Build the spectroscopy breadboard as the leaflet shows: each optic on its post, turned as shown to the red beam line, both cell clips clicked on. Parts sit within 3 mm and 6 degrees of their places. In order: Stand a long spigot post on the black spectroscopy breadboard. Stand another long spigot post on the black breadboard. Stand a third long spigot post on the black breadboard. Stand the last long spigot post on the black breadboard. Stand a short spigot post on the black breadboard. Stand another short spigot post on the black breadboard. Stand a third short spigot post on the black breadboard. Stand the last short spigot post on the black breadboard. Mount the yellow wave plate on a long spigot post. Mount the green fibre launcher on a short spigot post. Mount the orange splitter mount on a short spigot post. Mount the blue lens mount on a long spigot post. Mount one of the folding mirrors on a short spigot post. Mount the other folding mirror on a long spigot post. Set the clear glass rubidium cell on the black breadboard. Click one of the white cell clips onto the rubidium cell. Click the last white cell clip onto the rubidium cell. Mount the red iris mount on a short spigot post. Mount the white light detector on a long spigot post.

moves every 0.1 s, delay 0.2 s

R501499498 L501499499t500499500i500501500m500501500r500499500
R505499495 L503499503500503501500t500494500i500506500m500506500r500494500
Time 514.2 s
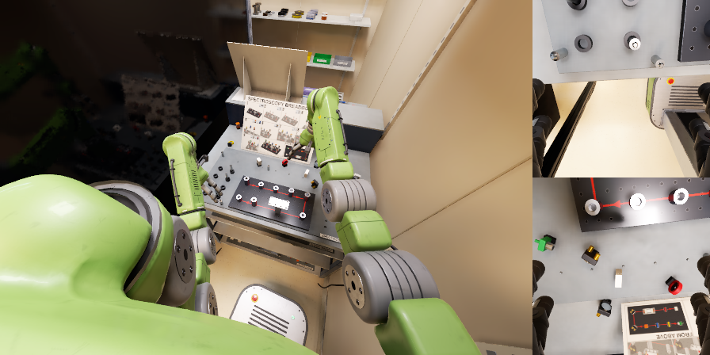C553 R544636377500600500408500539126t518426647i518574647m482574647r482426647e548591302 L435659354500600500592500461126t518574647i518426647m482426647r482574647e454623284

R513499492 L506498510499507502500t500488500i500512500m500512500r500488500
R528500486 L512498524497514504500t500489500i500511500m500511500r500489500
R544499479 L518498539495522507500t500491500i500511500m500511500r500489500
R557500473 L525497552494529509500t500494500i500511500m500511500r500489500
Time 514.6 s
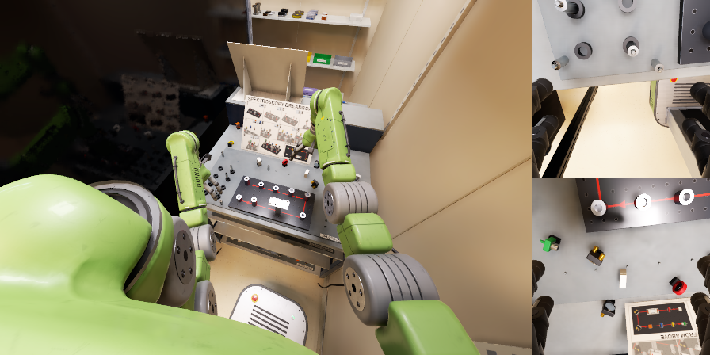C553 R550636375500600500408500539126t518426647i518574647m482574647r482426647e551593300 L437659359497600498588501452110t518563647i518437647m482437647r482563647e455621289

R563500471 L529497558492533509500t500495500i500511500m500511500r500489500
R559501472 L527500554492530508500t500495500i500511500m500511500r500489500
R549501476 L522506545493525506500t500493500i500511500m500511500r500489500
R532505482 L514512529496517504500t500492500i500511500m500511500r500489500
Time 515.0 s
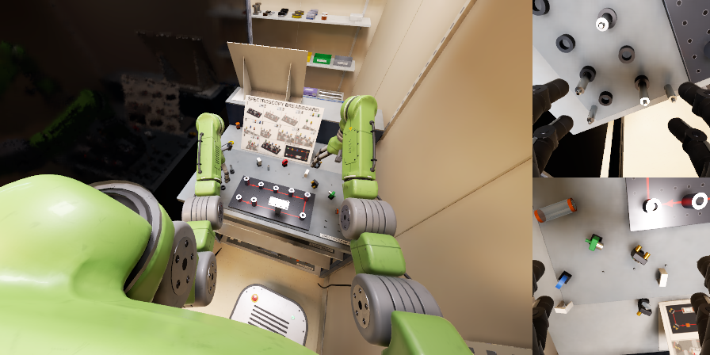C553 R573636364500600501408499539126t518426647i518574647m482574647r482426647e562600291 L447659381482598489559502419089t518555647i518450647m482450647r482550647e459613312

R516510489 L506516514499509502500t500492500i500512500m500512500r500488500
R506510494 L502513503t500492500i500512500m500512500r500488500
Lt500491500i500512500m500512500r500488500
Lt500491500i500512500m500512500r500488500
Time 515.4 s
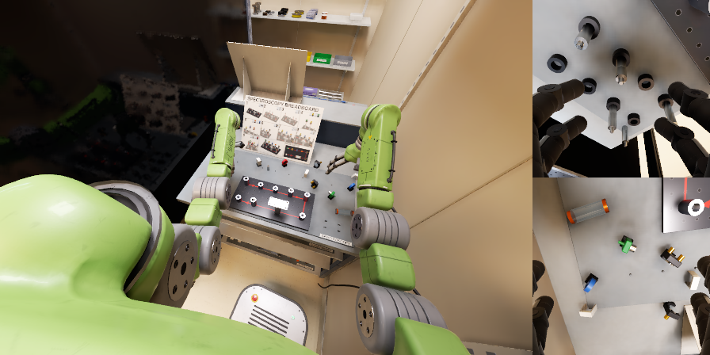C553 R582640359500600500408500539126t518426647i518574647m482574647r482426647e566602288 L450664389477596487546499411066t518545647i518464647m482464647r482536647e462612320

Lt500489500i500511500m500511500r500489500
Lt500488500i500506500m500506500r500494500
Lt500487500i500504500m500504500r500496500
Re499484495 Lt500497499i500506499m500506499r500494499
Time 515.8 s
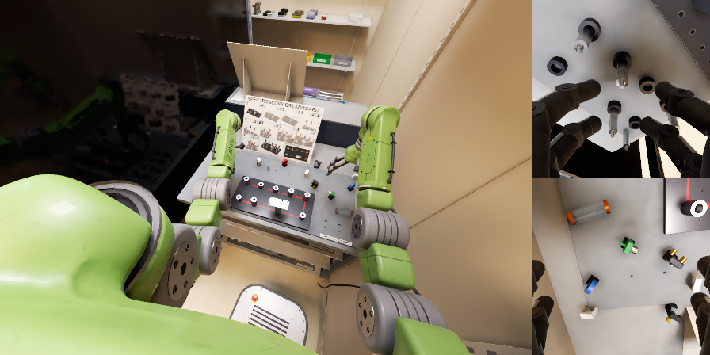C553 R583640359500600500408500539126t518426647i518574647m482574647r482426647e566602288 L450665389477597488546500411040t518532647i518476647m482476647r482524647e462613320

R501498497 L500498497t500491497i500516495m500516495r500484495
Re499484494 Lt500498500i500501500m500501500r500499500
Re499485495 Lt500492499i500506498m500506498r500494498
Re499484495 L501499499500501500500t500500501i500492502m500492502r500508502
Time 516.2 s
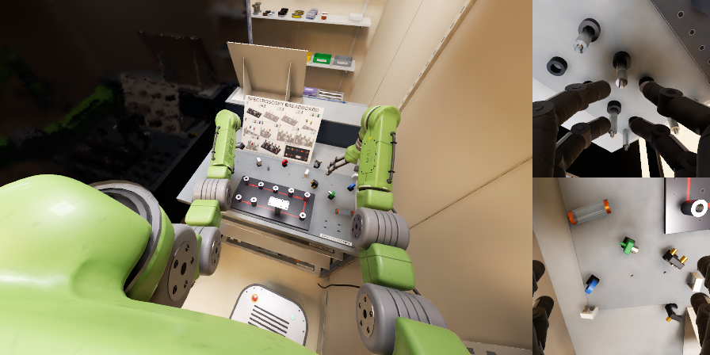C553 R583640359500600500408500539126t518426647i518574647m482574647r482426647e566602288 L450665389477597488546500411020t518522645i518487644m482487644r482513644e462613319

Re499484495 L501499499
R500499498 L500499498500500500500t500502501
hold
L499499498
